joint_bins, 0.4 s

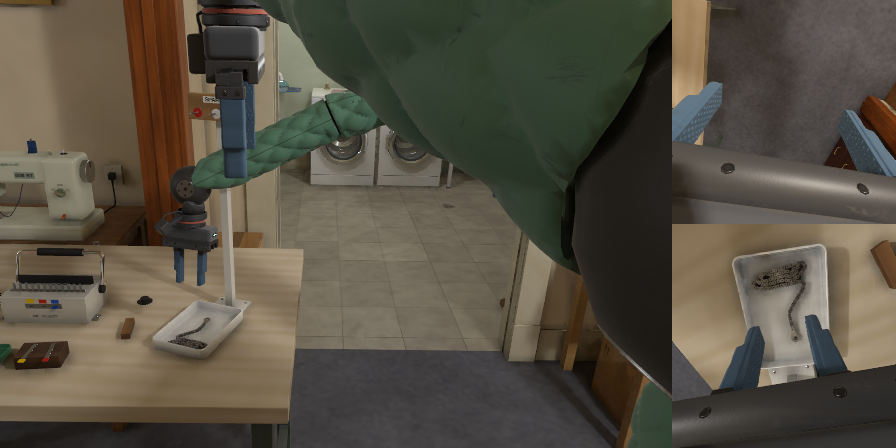R joints -54 133 21 70 139 -61 102, 876 -645 154, 5 14 -99, 95 -30 0, 40. L joints 124 16 -90 85 -58 101 -107, 699 -108 574, 0 0 -100, 0 100 0, 110. Torso joints 628. Camera 644 439 705, -8 -93 -36, -100 7 3

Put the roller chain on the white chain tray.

done
